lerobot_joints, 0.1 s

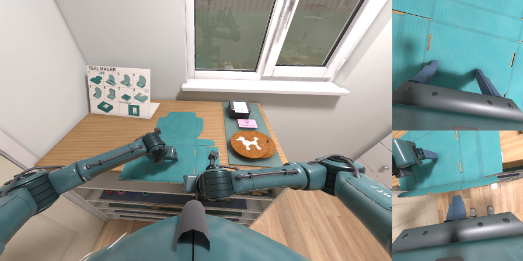R joints 56 27 -90 126 29 -84 99, 347 0 936, 41 25 -88, 4 -97 -25, 0. L joints 49 33 -71 93 38 -73 55, 515 134 868, 38 -3 -93, -8 -100 0, 89. Torso joints 490. Base. Camera 110 -2 1423, 73 -1 -68, -1 -100 0
{"right_j1.pos": 55.6, "right_j2.pos": 26.5, "right_j3.pos": -90.3, "right_j4.pos": 125.8, "right_j5.pos": 29.3, "right_j6.pos": -83.7, "right_j7.pos": 99.3, "right_grip.pos": 0, "left_j1.pos": 48.6, "left_j2.pos": 32.7, "left_j3.pos": -71.4, "left_j4.pos": 93.4, "left_j5.pos": 37.9, "left_j6.pos": -72.6, "left_j7.pos": 54.7, "left_grip.pos": 81, "t1.pos": 490.0, "forward.pos": 0.0, "left.pos": 0.0, "turn_left.pos": 0.0}

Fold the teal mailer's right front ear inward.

{"right_j1.pos": 57.4, "right_j2.pos": 26.3, "right_j3.pos": -91.6, "right_j4.pos": 126.3, "right_j5.pos": 31.3, "right_j6.pos": -87.5, "right_j7.pos": 96.2, "right_grip.pos": 0, "left_j1.pos": 47.7, "left_j2.pos": 32.8, "left_j3.pos": -71.6, "left_j4.pos": 92.1, "left_j5.pos": 39.1, "left_j6.pos": -71.4, "left_j7.pos": 54.0, "left_grip.pos": 82, "t1.pos": 489.2, "forward.pos": 0.1, "left.pos": -0.1, "turn_left.pos": 0.0}
